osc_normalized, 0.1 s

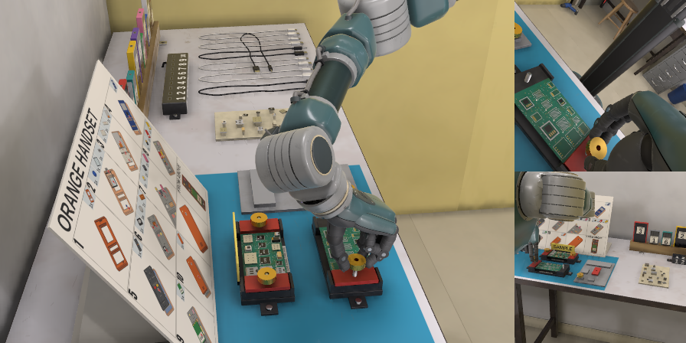R 447 112 56, 1 1 -100, -95 -31 -1, 18, tips 15 30 124, 23 62 125, 7 64 125, -11 43 56, -23 42 51. Base. Camera 631 740 616, -7 -84 -54, -100 9 -2

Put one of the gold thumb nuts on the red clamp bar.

[-0.002, 0.003, -0.016, 0.000, 0.000, 0.000, 0.95, 0.000, 0.000, 0.000, 0.000, 0.000, 0.000, 0.000, 0.000, 0.000, 0.000, 0.000, 0.000, 0.000, 0.000, 0.000, 0.000, 0.000, 0.000]
